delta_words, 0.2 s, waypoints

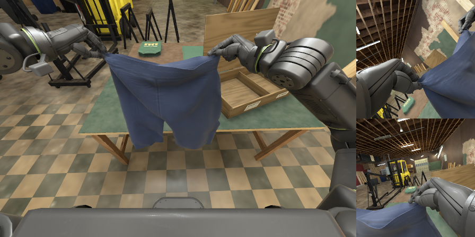R 101 162 371, -79 49 36, 22 -32 92, 0, tips 14 48 101, 20 38 104, 4 32 101, -8 36 47, -18 35 43. L -222 160 374, 38 76 53, -44 65 -62, 0, tips 12 -33 105, 18 -43 106, 3 -42 107, -10 -38 102, -23 -39 92. Base. Head 0 52. Camera 684, 0 78 62, 100 0 0

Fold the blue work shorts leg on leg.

R down 2 away 6 tipaway 0t507534471i492481488m498487489r500500500l500499501 L down 2 away 6 tipaway 0t509454465i497527484m503518489r500500500l500499500 B500500500
